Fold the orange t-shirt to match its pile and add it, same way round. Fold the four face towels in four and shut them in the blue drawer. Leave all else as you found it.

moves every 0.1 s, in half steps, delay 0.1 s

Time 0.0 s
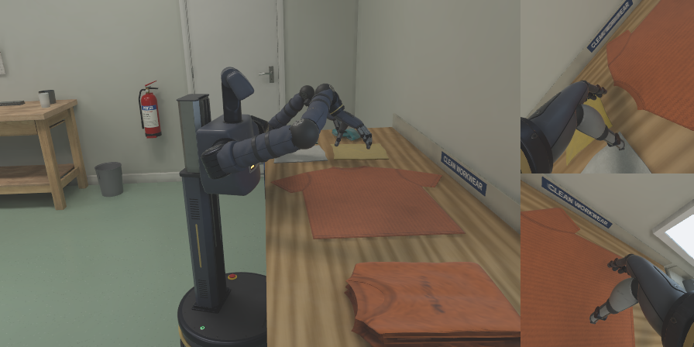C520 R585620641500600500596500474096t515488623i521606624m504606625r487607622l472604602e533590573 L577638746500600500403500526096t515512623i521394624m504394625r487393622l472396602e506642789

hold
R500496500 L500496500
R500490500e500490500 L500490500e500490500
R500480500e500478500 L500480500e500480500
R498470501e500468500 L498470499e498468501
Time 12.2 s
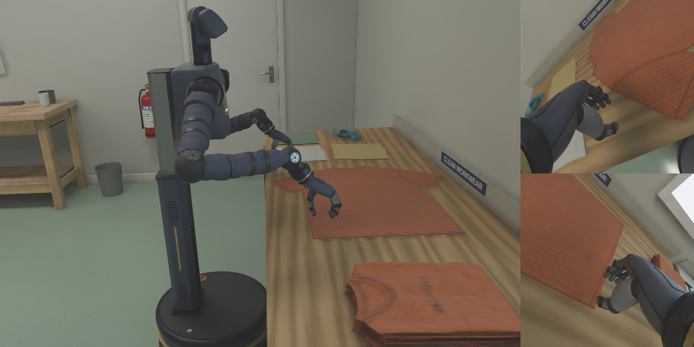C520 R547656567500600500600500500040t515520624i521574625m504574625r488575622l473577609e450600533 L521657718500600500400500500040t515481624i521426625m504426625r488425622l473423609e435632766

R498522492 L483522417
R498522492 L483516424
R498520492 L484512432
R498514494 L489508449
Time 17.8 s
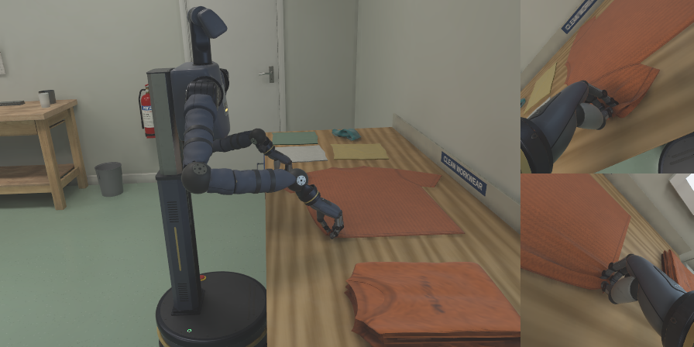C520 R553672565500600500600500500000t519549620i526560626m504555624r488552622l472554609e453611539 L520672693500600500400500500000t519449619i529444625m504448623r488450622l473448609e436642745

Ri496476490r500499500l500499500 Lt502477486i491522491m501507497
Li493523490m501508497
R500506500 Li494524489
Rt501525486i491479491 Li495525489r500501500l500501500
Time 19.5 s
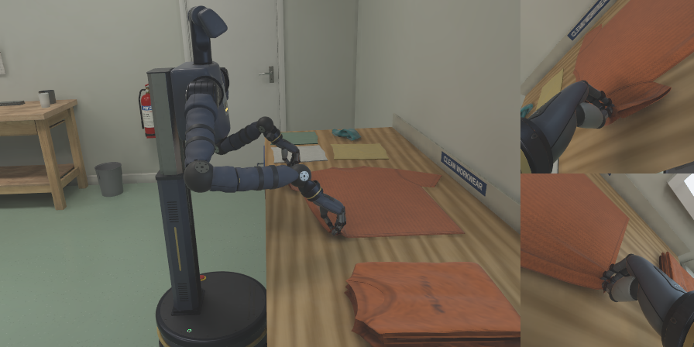C520 R555669565499600499600501500000t517551621i523560627m503554624r488550622l472552609e455609539 L529659693500600500400500500000t518448620i524441627m504448624r488451622l472449609e448644741

R510486499 L537458499
R510488499 L539460499
R513488500i498473488 L540460501
R513488500 L540460501
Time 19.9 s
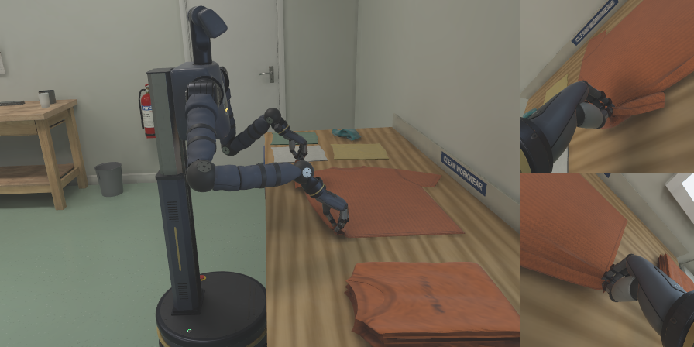C520 R557666564499600500600501500000t517550621i522561627m503555625r488550622l473551609e457609539 L538650692500600500400500500000t518448620i524441627m504448624r488451622l472449609e460645737

R513490500 L542462500e568486505
R513490500 L544462499e574480515
R513490500 L546464501e564480504
R515490500 L546466501e555482490
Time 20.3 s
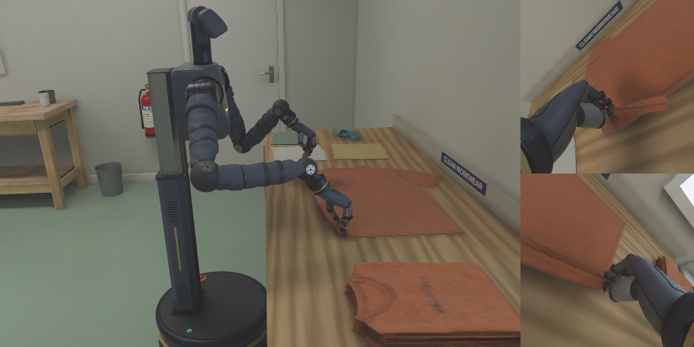C520 R560663564499600499600501500000t517550621i521561627m503555625r488550622l473551609e459609539 L547641693500600500400500500000t518448620i524441627m504448624r488451622l472449609e475642737

R515490500 L548466498e559474503
R516490499 L549466498e562468513
R516492499 L551468501
R515494500 L547474503
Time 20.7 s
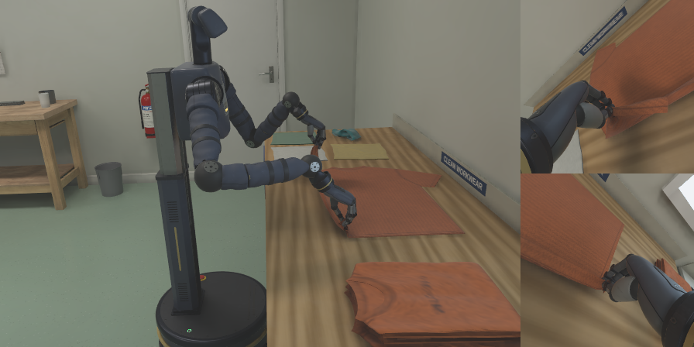C520 R563661564499600500600501500000t517550621i521561627m503555625r488550622l473551609e462610540 L558634692500600500400500500000t518448620i524441627m504448624r488451622l472449609e488636737

R513494500 L540478501
R510494499 L529484498e525484501
R506498500 L516490499e519486509
L509496502e509492508
